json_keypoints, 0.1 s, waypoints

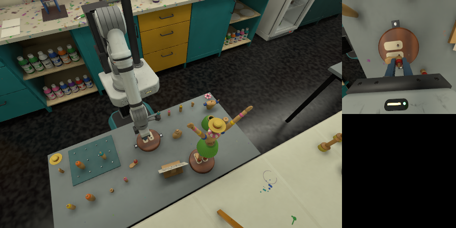R 460 -58 795, 0 0 -100, 99 -11 0, 19. Base. Camera 924 -171 1662, -49 30 -82, 51 86 1
{"arm": {"points": [460.5, -58.4, 914.9, 441.0, -56.1, 794.9, 479.6, -60.2, 794.8]}, "base": [0.0, 0.0, 0.000]}

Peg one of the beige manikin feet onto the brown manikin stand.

{"arm": {"points": [461.3, -58.1, 903.0, 449.9, -57.1, 783.1, 470.9, -59.0, 783.0]}, "base": [-0.6, 0.0, 0.000]}
